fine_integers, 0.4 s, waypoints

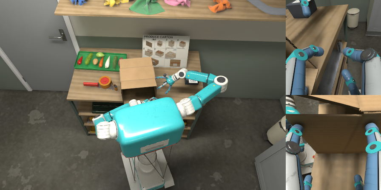R 380 -242 147, 17 70 -69, 57 -65 -50, 126, tips 0 -73 123, 76 0 122, 0 72 123, -73 0 123. L 279 -165 52, 4 -90 -44, -82 -28 50, 102, tips 0 32 123, 32 0 123, 0 -84 114, -32 0 123. Base. Camera -575 225 1642, 51 -16 -84, -30 -95 0
38011,-24176,14746,-23074,-6480,-5050,12610,0,-7293,12306,7594,0,12224,0,7217,12345,-7292,0,12283,27887,-16489,5164,18566,-9421,6379,10202,0,3151,12314,3183,0,12306,0,-8392,11424,-3183,0,12307,0,0,0

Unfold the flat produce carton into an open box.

39939,-15620,12277,-23082,-6440,-5044,12610,0,-7262,12299,7388,0,12238,0,7218,12362,-7249,0,12365,27752,-16551,4887,18544,-9302,6164,10245,0,3189,12309,3156,0,12299,0,-8551,11355,-3155,0,12300,23,-2,-4
